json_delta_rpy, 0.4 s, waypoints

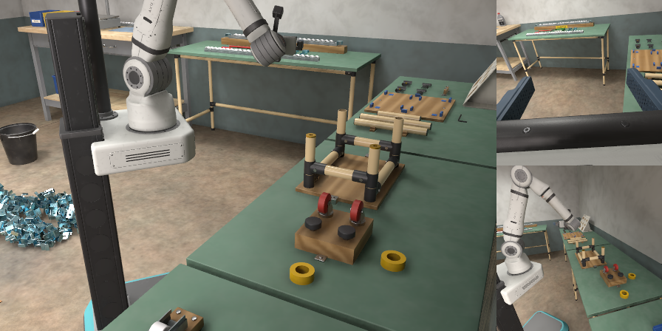R 436 -110 398, 52 85 -8, 85 -52 -5, 110. Base. Camera -117 -1380 614, 30 86 -40, 94 -34 -2

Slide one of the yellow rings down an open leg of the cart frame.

{"arm": {"position": {"x": 0.2, "y": -0.2, "z": 0.7}, "rotation": {"roll": 0.2, "pitch": 0.0, "yaw": 0.4}}, "base": {"forward": 55.8, "left": 0.2, "turn_left": -8.2}}
